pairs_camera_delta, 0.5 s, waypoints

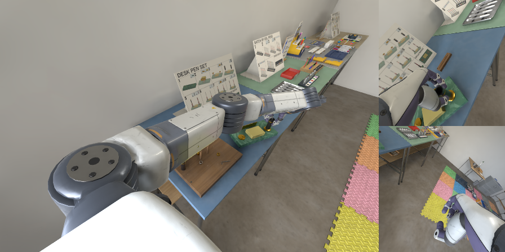R 515 283 197, -1 73 69, 77 -43 46, 11, tips 18 28 107, 18 66 108, 6 43 74, -10 41 66, -21 39 59. L 400 -21 747, 0 73 68, 23 66 -71, 17, tips 15 -32 124, 24 -63 126, 6 -66 126, -10 -40 66, -21 -39 59. Head 51 43. Camera 1352, 0 -73 -69

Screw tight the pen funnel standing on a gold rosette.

R: position x=+0 y=+0 z=+0 grip=+1 thumb thumb_x=+0 thumb_y=+0 thumb_z=+0 index index_x=+0 index_y=+0 index_z=+0 middle middle_x=+0 middle_y=+0 middle_z=+0 ring ring_x=+0 ring_y=+0 ring_z=+0 little little_x=+1 little_y=+0 little_z=+0 | L: position x=+0 y=+0 z=+0 rotation rx=+0.1 ry=+16.7 rz=+15.8 grip=-17 thumb thumb_x=+1 thumb_y=-17 thumb_z=-6 index index_x=-1 index_y=+10 index_z=-3 middle middle_x=+0 middle_y=+10 middle_z=-4 ring ring_x=+0 ring_y=+0 ring_z=-3 little little_x=+0 little_y=+0 little_z=-2
